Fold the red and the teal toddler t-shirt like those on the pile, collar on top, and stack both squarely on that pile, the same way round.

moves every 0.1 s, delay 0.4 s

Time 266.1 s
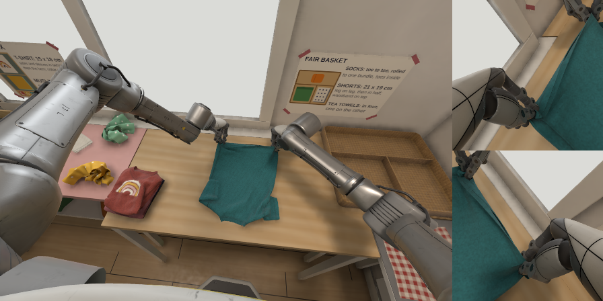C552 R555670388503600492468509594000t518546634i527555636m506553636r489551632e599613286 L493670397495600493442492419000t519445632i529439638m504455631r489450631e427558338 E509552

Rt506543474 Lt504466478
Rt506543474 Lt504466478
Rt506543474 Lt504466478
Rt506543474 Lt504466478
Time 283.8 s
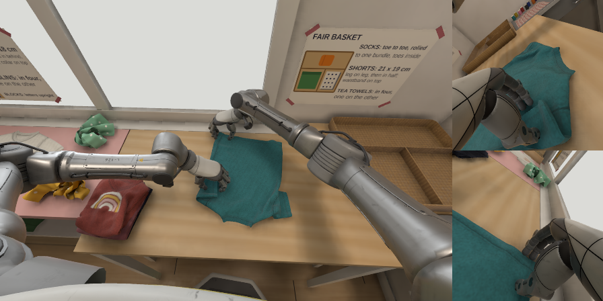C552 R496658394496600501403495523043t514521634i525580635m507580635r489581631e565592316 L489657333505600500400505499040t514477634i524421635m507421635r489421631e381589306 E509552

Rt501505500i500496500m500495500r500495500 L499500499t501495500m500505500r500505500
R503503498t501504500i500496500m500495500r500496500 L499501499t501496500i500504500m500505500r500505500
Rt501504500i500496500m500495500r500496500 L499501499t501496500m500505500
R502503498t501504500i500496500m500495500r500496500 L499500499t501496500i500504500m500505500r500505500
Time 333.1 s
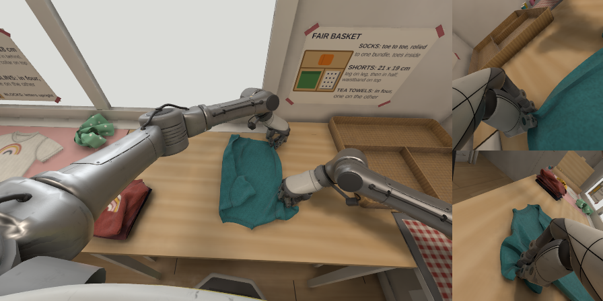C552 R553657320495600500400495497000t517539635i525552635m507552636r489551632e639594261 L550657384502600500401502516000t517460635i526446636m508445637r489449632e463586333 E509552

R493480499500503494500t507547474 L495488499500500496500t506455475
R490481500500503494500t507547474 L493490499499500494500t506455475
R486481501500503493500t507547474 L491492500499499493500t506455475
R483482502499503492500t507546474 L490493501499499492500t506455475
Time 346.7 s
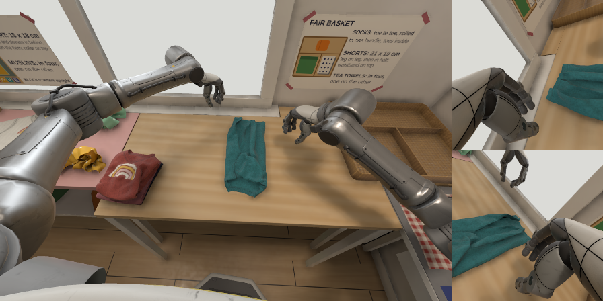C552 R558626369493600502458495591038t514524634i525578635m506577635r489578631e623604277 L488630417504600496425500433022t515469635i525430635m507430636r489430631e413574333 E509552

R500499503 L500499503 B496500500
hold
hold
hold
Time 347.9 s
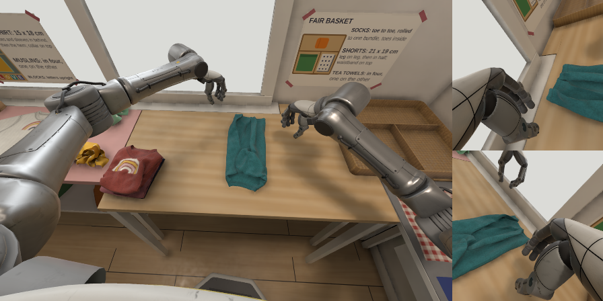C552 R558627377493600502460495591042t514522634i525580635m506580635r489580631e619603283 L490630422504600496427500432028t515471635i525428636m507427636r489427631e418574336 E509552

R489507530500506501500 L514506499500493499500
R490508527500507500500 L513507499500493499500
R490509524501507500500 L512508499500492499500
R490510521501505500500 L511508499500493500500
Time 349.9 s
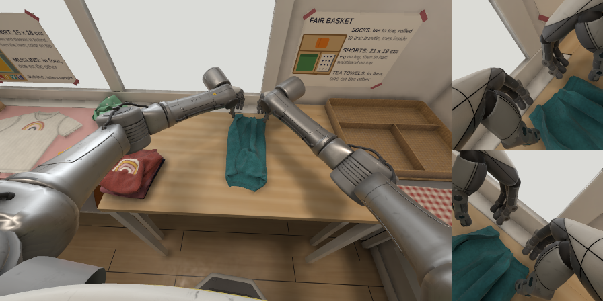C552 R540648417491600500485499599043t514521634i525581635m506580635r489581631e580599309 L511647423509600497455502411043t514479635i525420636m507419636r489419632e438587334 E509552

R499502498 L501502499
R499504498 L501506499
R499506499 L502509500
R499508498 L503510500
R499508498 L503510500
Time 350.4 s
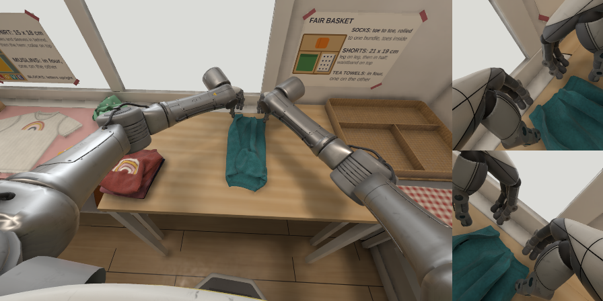C552 R540648417491600500485498599043t514521634i525581635m506580635r489581631e580599309 L511647423509600497455502411043t514479635i525420636m507419636r489419632e438587334 E509552

R499508498 L502510499
R499507499 L502509499
R499506499 L501507499
R499506498 L501506498
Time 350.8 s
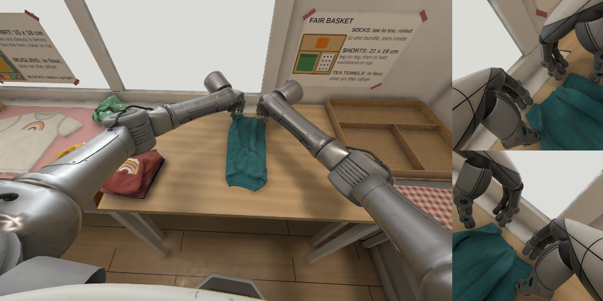C552 R540652417491600500485499599043t514521634i525581635m506580635r489581631e578600308 L512651424509600497455501411043t514479635i525420636m507419636r489419632e441588333 E509552

R499505498 L501506498
R500504498 L501505498
R500503499 L501503498
R500503499
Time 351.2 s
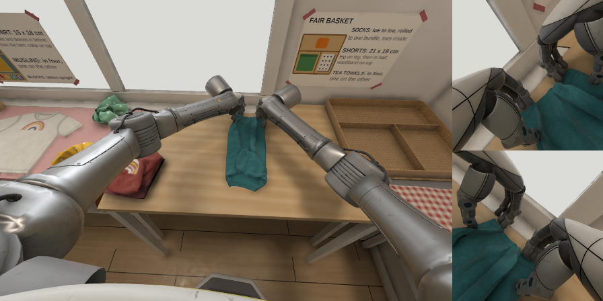C552 R539655418491600500485499599043t514521634i525581635m506580635r489581631e577600308 L513655424509600497455501411043t514479635i525420636m507419636r489419632e445590333 E509552

Rt500499500 L500503498
Lt500500499
hold
hold
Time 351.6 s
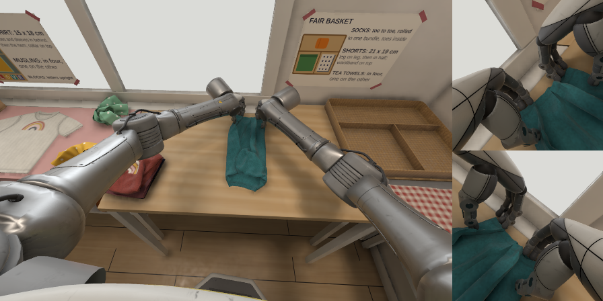C552 R539657418491600500485498599043t514521634i525581635m506580635r489581631e576601309 L514657425508600498455502411043t514479634i525420636m507419636r489419632e446590333 E509552

Li500499499
R500503498t500503500i500497500m500497500r500497500 Lt500497501i500505500m500504500r500504500
R501503497t501504500i500496500m500495500r500495500 L499502497m500506500r500505500
R501502496i500496500 L499502496t501496501r500505500
Rt501504500i500496500m500496500r500495500 L499502496t501495500i500505500m500506500r500505500
R500503497i500496500m500496500r500495500 Lt501495500i500507500m500506500r500505500
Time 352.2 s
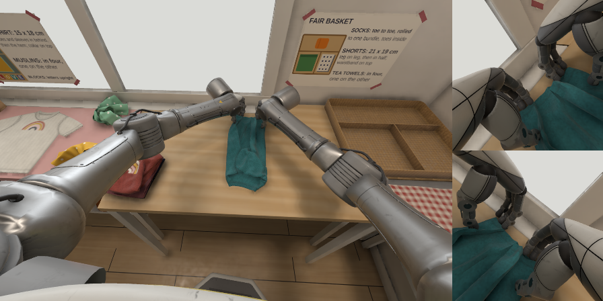C552 R539657418491600500485499599044t514521634i525581635m506580635r489581631e575600309 L514657425508600497455501411044t514479633i525420635m507419636r489419632e447590333 E509552

R500503496t501504500i500496500m500496500 L499503497t501495500m500506500r500505500
R501503496i500496500m500496500r500495500 L499503496t501495500i500507500m500506500r500506500
R500503496t501503500i500496500m500496500r500496500 L499503496t501495500i500507500m500506500r500506500
R500503496t500503500i500496500m500496500r500495500 L499503496t501495500i500507500m500506500r500506500
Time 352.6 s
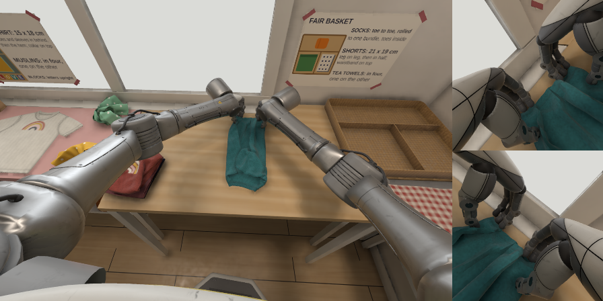C552 R539657417491600500485499599035t514524634i525576635m506575635r489575631e576601309 L513657424508600497455501411033t514475634i525426636m507427636r489426632e446591333 E509552

Rt500503500i500495500m500495500r500495500 Lt501495500i500507499m500506499r500506500
R501502497t500503501i500495500m500495500r500495500 L499503497t501495500i500508499m500506499r500506500
R501502496i500495500m500495500r500495500 L499503496t501494500i500507500m500506500r500506500e499499500
Rt501504500i500495500m500495500r500495500 Lt501494500i500506500m500505500r500506500
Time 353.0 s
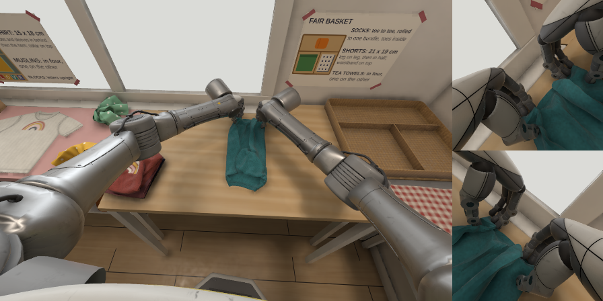C552 R539657416491600500485499599026t515528634i525571635m506570635r489569631e577602308 L513657423508600497455501411021t515471634i525435636m507434636r489433632e445591333 E509552

R500503497t501504500i500495500m500495500r500495500 L499503497t501494500i500507499m500506500r500506500
R500503496t501505500i500495500m500495500r500495500 L499503496t500498500i500507498m500507499r500506500
Ri500495500m500495500r500495500 L499503496t500498499i499506498m500508499r500505500
R500503497t501504500i500494500m500494500r500495500 L499503496t502487496i498508497m499505497
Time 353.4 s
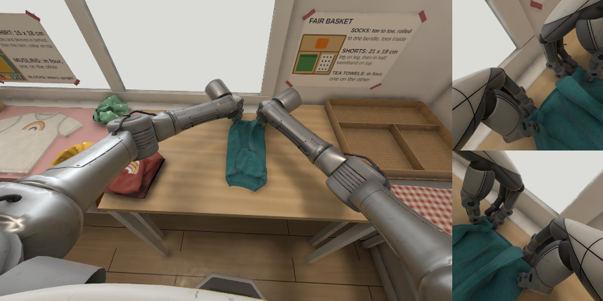C552 R540657416491600500485499599017t515532634i525565635m506564635r489563631e578603307 L512657423508600498455502411011t516467635i525441637m507440636r489440632e443591333 E509552

R500503496t501505500i500494499m500494499r500495500 L498503496t504469489i495515493m499509494
Rt501506500i500493499m500493499r500495500 Lt506455479i493522489m498513492
Rt501504500i500493499m500493499 L499503497t507453476i492522488m499514492
Rt502518494i497489496m499493497 Lt506454476i491520489
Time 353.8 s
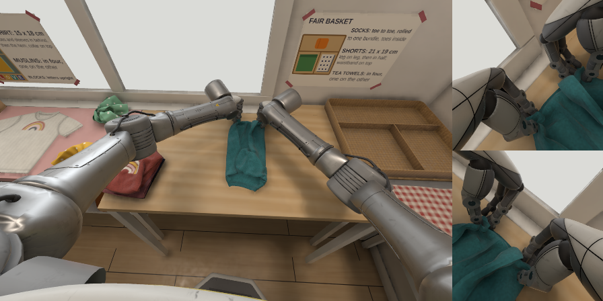C552 R540657415491600500485498599009t516535634i525560636m507559636r489557631e578603307 L512657422509600498455502411005t516467635i525447635m507445637r489447632e442591332 E509552

Rt504536484i494480491m499487493 Lt506455476i492523487
Rt507547474i492474486m498484490 Lt506456476i492525486r500499500
Rt506546476 Lt506456476i492526486
Rt506545475 Lt506456476
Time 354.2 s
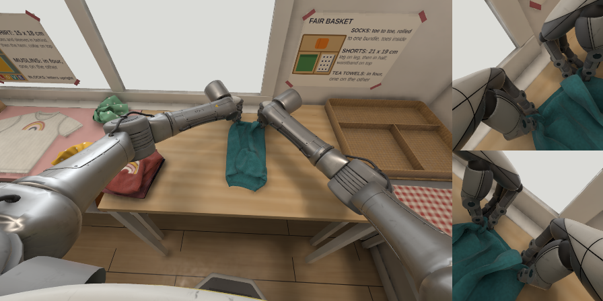C552 R540657414491600501485498599004t516536635i526555636m507556637r489552632e579604306 L512657421509600498455502411000t516463634i526448635m502446635r488450631e441592332 E509552

Rt506545475m496483491 Lt506456476
Rt506545475i492474486 Lt506456476m503513493
Rt506545475 Lt506456476
R500500497500500500500t506545475 L499500498t506456476m501514492
R500495495t506545475 L499495496t506455476m496515492
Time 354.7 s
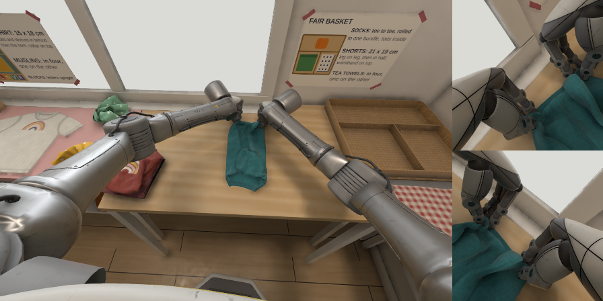C552 R540657414491600501485498599000t517538635i526554636m509556636r489552632e579604306 L512657421509600498455502411000t517462634i526446636m502446635r488450631e441592332 E509552

R500488493501500500500t506545475 L498487493501499500500t506455476
R499480491t506545475 L498479490t506455476
R499475488501499500500t506545475e513497498 L499475487501500499500t506455476
R499474486501499500500t506545475e515497497 L498473485502500499500t506455476
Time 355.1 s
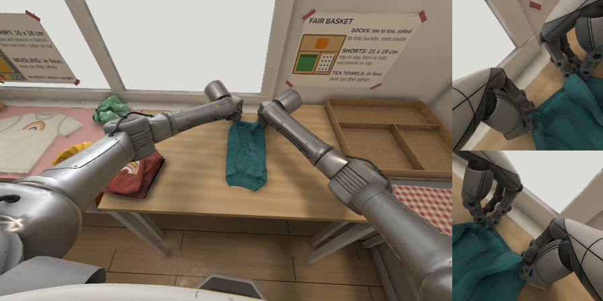C552 R540657414491600501485498599000t517539634i526554636m508556637r489552632e579604306 L512657421509600498455502411000t516462634i526447636m509445636r488449631e440592332 E509552

R499475485502499501500t506545475 L498474483502499499500t506455476
R498475483502499501500t506545475 L498475481501499499500t506455475m498516491
R499476481502499500500t506545475 L498477479502499499500t506455475
R498478479503499500500t506545475 L497477478502499499500t506455475
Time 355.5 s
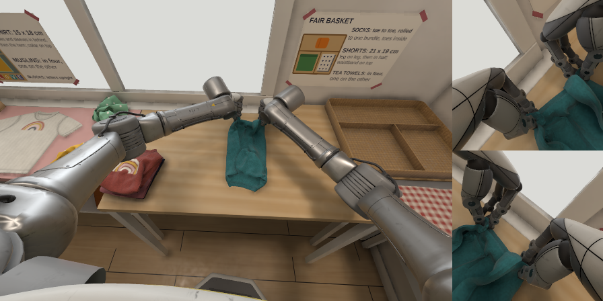C552 R539649410491600502485496599000t517539634i526554636m508556637r489552632e584605303 L512650417509600499456503410000t517462634i526446636m507445636r488449631e433591331 E509552

R498480478503499501500t506545475 L497480476502500498500t506455475
R498482478503498501500t506545475 L498483475503500498500t506455476
R498485477503498501500t506545475 L498486474503499499500t506455476e486503494
R498487475503499501500t506545475 L498487472503499499500t506455475
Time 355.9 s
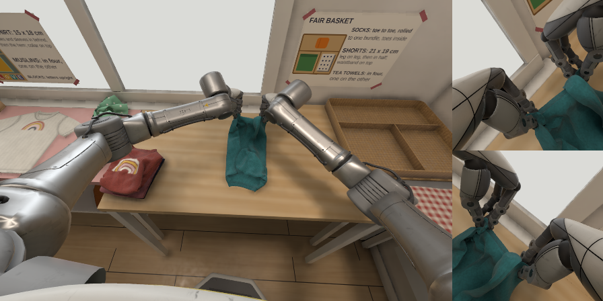C552 R539639403491599506484493598000t517539634i526554636m508556637r489552632e591606299 L511639410511599503458508410000t517461634i526446636m506445636r488449631e424591329 E509552

R498488473504499501500t506545475 L497488471503499498500t506455475
R497490472504498501500t506545475m497482490 L497490469503499498500t506455475
R497493472504498501500t506545475 L497493469504499498500t506455475
R498497473504498501500t506545475 L497497470504499498500t506455475
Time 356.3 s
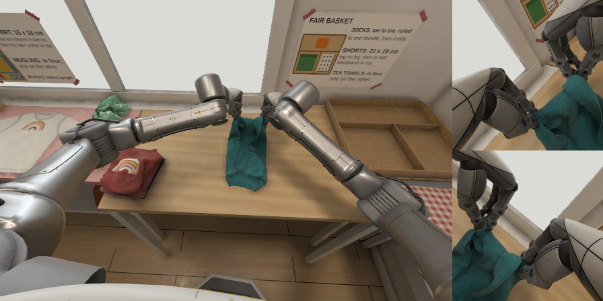C552 R538631394489599511482487598000t517539634i526554636m508556637r489552632e597610294 L510631399513599508459513410000t517461634i526446636m505446636r488449631e416593326 E509552

R498501473505499501500t506545475 L497501469504499498500t506455475
R497503472505499501500t506545475 L497504469505499498500t506455475e491515484
R496505472505498501500t506545475 L497507468505499499500t506455475e492516483
R497507472505498501500t506545475 L497508469505499498500t506455475e494518481
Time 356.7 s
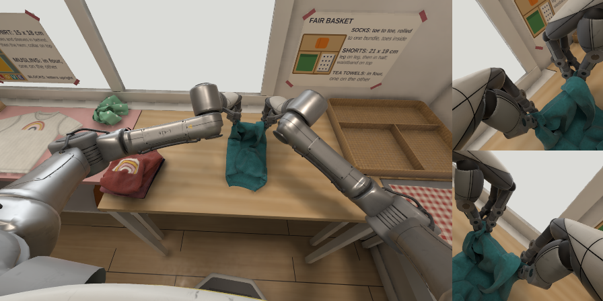C552 R537627383487598518480480596000t517539634i526554636m507556637r489552632e601615286 L509627387516598515461520410000t517461634i526446636m505446636r488449631e410598321 E509552

R498510473505499501500t506545475 L497510470504498498500t506455475e495519479
R498510475505499501500t506544475 L498511472504499498500t506455475e496519479
R498512475505498501500t506544475 L498512473505499498500t506456475e496519478
R498515476504498502500t506544475 L497515473505499499500t506456475
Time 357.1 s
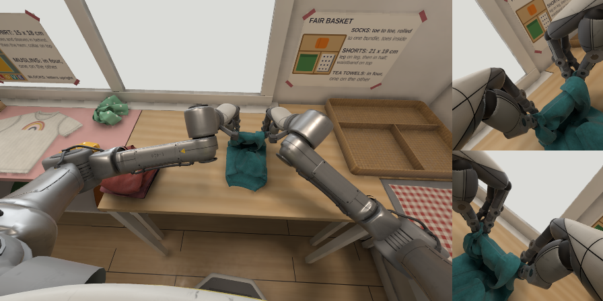C552 R536628372486596525479472594000t517539634i526554636m506556637r489551632e604621275 L507628374518596522463528411000t517461634i526446636m505446636r488449631e406605314 E509552

R498517478504499502500t506544476 L498516475504499499500t506456475
R498518480504499501500t506544476e499509471 L498518478503499498500t506456475
R498515484504499501500t506544476e500506476 L498516482503499498500t506456475
R499512488t506544476 L499512487t506456475
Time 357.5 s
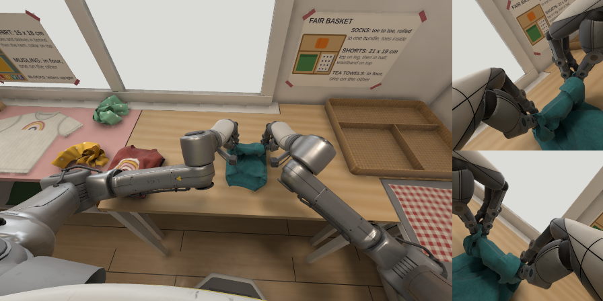C552 R535632361484593532477465591000t517540634i526555636m506556637r489551632e605628262 L506632363521593530466535413000t517461634i526446636m505446636r488449631e403613304 E509552

R499508493t506544476 L500508492501500500500t506456475
R500503497501500500500t506544476 L500503497501500500500t506456475
Rt506544476 L499500499t506456475
Rt506544476 Lt506456475
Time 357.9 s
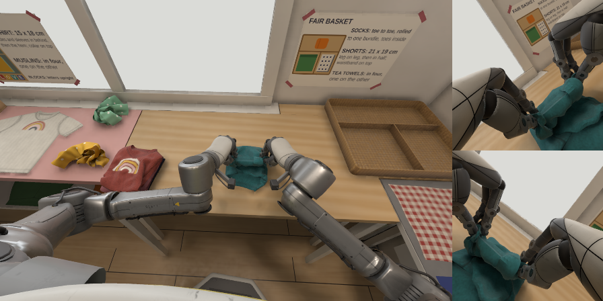C552 R534640353481591537477459588000t517540634i526555636m506556637r489551632e605632249 L506640354523591535469541414000t517461634i526446636m505445636r488449631e402621294 E509552

Rt506544476 Lt506456475
Rt506544476 Lt506456475
Rt506544476 Lt506456475
Rt506544476 Lt506456475
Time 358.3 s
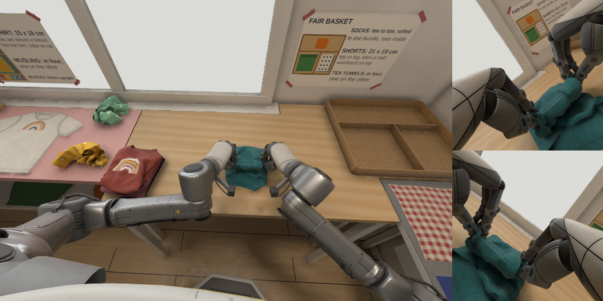C552 R534642352481590539477458588000t517540634i526555636m506556637r489551632e604633246 L506642352523590537469542415000t517461634i526446636m505445636r488449631e402622291 E509552

Rt506544476 Lt506456475
Rt506544476 Lt506456475
Rt506544476 Lt506456475
Rt506544476 Lt506456475
Rt506544476 Lt506456475
Rt506544476 Lt506456475
Rt506544476 Lt506456475
Rt506544476 Lt506456475
Rt506544476 Lt506456475
Rt506544476 Lt506456475
Rt506544476 Lt506456475
Rt506544476 Lt506456475
Rt506544476 Lt506456475
Rt506544476 Lt506456475
Rt506544476 Lt506456475
Rt506544476 Lt506456475
R499500498t506544476 L500500498t506456475
R499502498t506544476 L500502497t506456475
R500504496t506544476 L500503496501500500500t506456475
R500505495501499500500t506544476 L499505495t506456475
R500506494t506544476 L499506494501500499500t506456475
R499507494502500501500t506544476 L499507493501499499500t506456475
R499507494t506544476 L499507493502499500500t506456475
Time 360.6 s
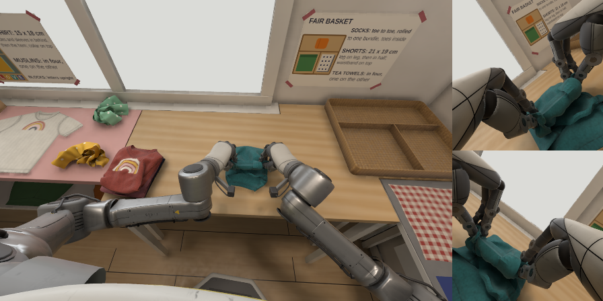C552 R534642351481590539477458588000t517540634i526555636m506556637r489551632e604633246 L506642351523590536469542415000t517461634i526446636m505445636r488449631e402622291 E509552

R500506494t506544476 L499506494t506456475
R500505495501500500500t506544476 L500505495501500499500t506456475
R500504496t506544476 L500504496t506456475e498500499
Rt506544476 Lt506456475e498499501
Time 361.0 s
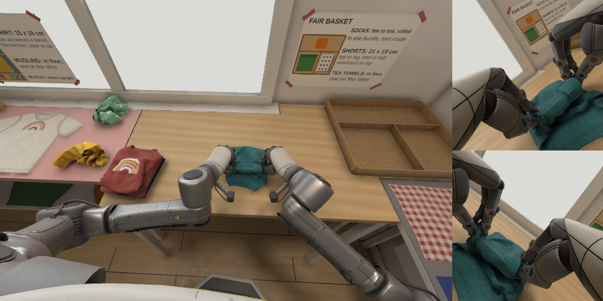C552 R534645350480589540477456587000t517540634i526555636m506556637r489551632e603634242 L505645349523590538470544415000t517461634i526446636m505445636r488449631e401624287 E509552

Rt506544476 Lt506456475
Rt506544476 Lt506456475
Rt506544476 Lt506456475
Rt506544476 Lt506456475
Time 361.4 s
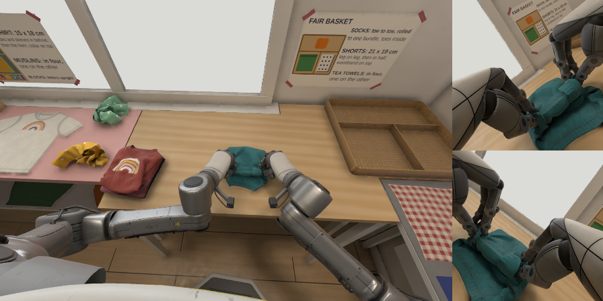C552 R534648348480589541477455586000t517540634i526555636m506556637r489551632e602635238 L505647348524589540470545416000t517461634i526446636m505445636r488449631e401625285 E509552

Rt506544476 Lt506456475
Rt506544476 Lt506456475
Rt506544476 Lt506456475
Rt506544476 Lt506456475
R500500498498499500500t505537481i493479489m499487492r500503500 L500500498498500501500t505462481i493522489m500511493r500497501
R500501497495499499500t501516493i497496496m500500496r500512501 L499501497495500502500t501484493i498504496m501498497r500491500
R500501496493500498500t499495499i499513500m501512498r500516501 L499501496493500503500t499504499i500487500m502487498r500486500
R500501495492500498500t498489500i499515499m502514499r500517500 L499500495493500503500t498511500i499484500m502483500r500482501
R500500495492500498500t498486501i499515499m501514500r500509499 L499500494492500503500t498514501i498485499m502485500r500487500
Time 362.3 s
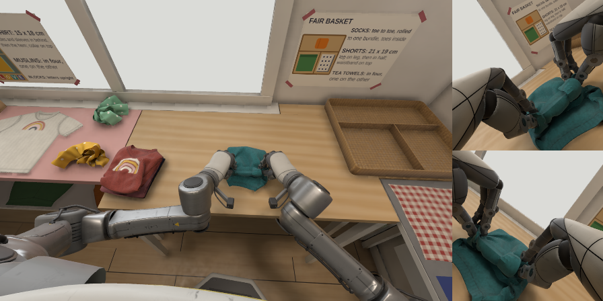C552 R534648348480589541477455586000t517540634i526555636m506556637r489551632e602635238 L505648347523589539470545416000t517461634i526445636m505445636r488449631e401625285 E509552

R500500494493500498500i499508499m501507500r500505499 L499500494492500503500t498509501i499492499m500493500
R500499494493500497500t500497500i500502500m500502500 L500500494493500503500t500502500i499498499m500499500
R500500494492500497500t500501500m500499500 L499500494493500503500i500501500
R500500494491500498500t501505500i500501501m499500500r500499500 L499499494492500503500
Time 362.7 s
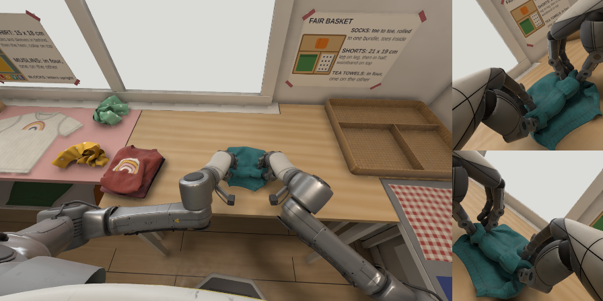C552 R534649346482593531475465590018t516534634i525568635m506568635r489569632e605634242 L505649346520593530468535412018t516466633i526432636m506431635r488432632e401624287 E509552

R499499494491500498500t501512498i499498499m500498499r500498500 L500499494491500503500m500501500e504494513
R498498494491500497500t502519495i499493498m500496499 L501499494491500503500
R498498495491500497500t501516495r500498500 L501498494491500504500
R497498495490500498500t500507498i500496499 L501498494491500504500
